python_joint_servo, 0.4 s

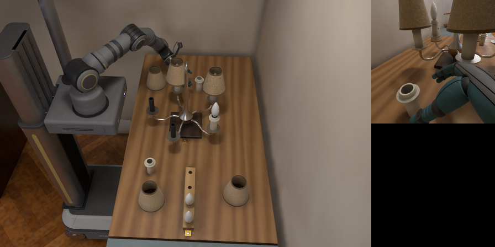R joints -46 75 21 66 102 -85 24, 465 317 77, 76 0 -65, 1 -100 0, 78, tips 13 -6 105, 17 84 105, 3 85 105. Torso joints 590. Base. Camera 481 -927 1165, -2 65 -76, 100 4 1
arm.servo_j([-0.806, 1.301, 0.365, 1.148, 1.774, -1.483, 0.423])
arm.gripper.move(0.078)
arm.move_thumb(0.013, -0.006, 0.105)
arm.move_index(0.017, 0.084, 0.105)
arm.move_middle(0.003, 0.085, 0.105)
torso.move(0.590)
base.move(0.000, 0.000, 0.000)

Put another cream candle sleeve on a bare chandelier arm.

arm.servo_j([-0.805, 1.402, 0.346, 1.003, 1.757, -1.461, 0.364])
arm.gripper.move(0.068)
arm.move_thumb(0.013, -0.001, 0.105)
arm.move_index(0.017, 0.079, 0.105)
arm.move_middle(0.003, 0.080, 0.105)
